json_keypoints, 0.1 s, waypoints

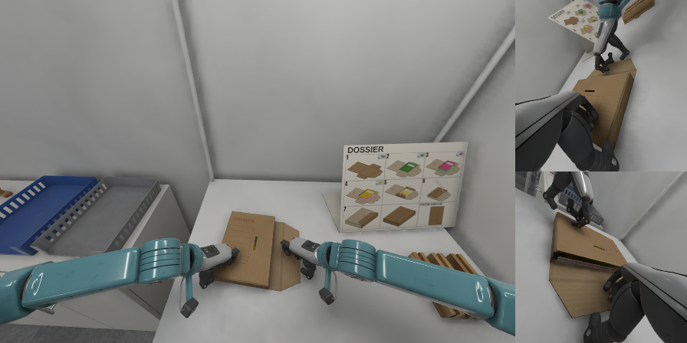R 390 -111 848, 1 10 -100, 77 63 7, 29, tips 15 16 107, 16 78 107, 6 44 74. L 351 104 879, -4 3 -100, -73 69 5, 30, tips 16 -16 107, 16 -78 107, 6 -43 74. Base. Camera 137 0 1422, 77 1 -64, 1 -100 0
{"right": {"points": [388.4, -122.7, 967.7, 371.1, -126.5, 846.5, 409.1, -95.3, 850.1], "thumb": [15.4, 16.5, 106.7], "index": [15.9, 78.0, 107.3], "middle": [6.4, 43.6, 74.1]}, "left": {"points": [355.2, 100.7, 998.5, 332.7, 121.5, 879.8, 369.0, 87.3, 877.5], "thumb": [15.8, -15.5, 107.0], "index": [16.0, -77.8, 107.1], "middle": [6.0, -43.2, 74.0]}, "base": [0.0, 0.0, 0.000]}

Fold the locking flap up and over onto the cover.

{"right": {"points": [390.0, -117.7, 971.7, 372.6, -121.6, 850.5, 411.0, -90.1, 854.1], "thumb": [15.6, 15.9, 106.6], "index": [15.6, 78.2, 107.7], "middle": [6.4, 43.6, 74.2]}, "left": {"points": [354.7, 100.1, 995.8, 332.0, 121.6, 877.2, 368.4, 86.2, 874.7], "thumb": [15.7, -15.4, 107.0], "index": [16.5, -78.1, 108.1], "middle": [6.1, -43.3, 73.8]}, "base": [0.7, -0.1, 0.001]}
